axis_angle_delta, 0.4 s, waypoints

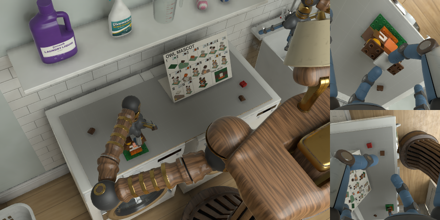R 474 -476 439, 0 0 -100, -62 79 0, 44, tips 0 -32 179, 143 0 160, 0 32 179, -145 0 158. L 516 378 144, -1 -1 -100, -100 5 1, 25, tips 0 22 162, 123 0 174, 0 -23 162, -122 0 174. Base. Camera -266 742 1674, 46 -32 -83, -50 -86 5

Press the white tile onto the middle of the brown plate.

right position: 0.0 0.0 0.0; gripper: 4.4; thumb: 0.0 0.0 0.0; index: 0.3 0.0 -0.3; middle: 0.0 0.0 0.0; ring: -0.2 0.0 -0.1
left position: 0.0 0.0 -0.5; gripper: 1.0; thumb: 0.0 -0.2 -0.1; index: 0.0 0.0 0.0; middle: 0.0 0.4 -0.2; ring: 0.0 0.0 0.0
base: 0.0 0.0 0.0
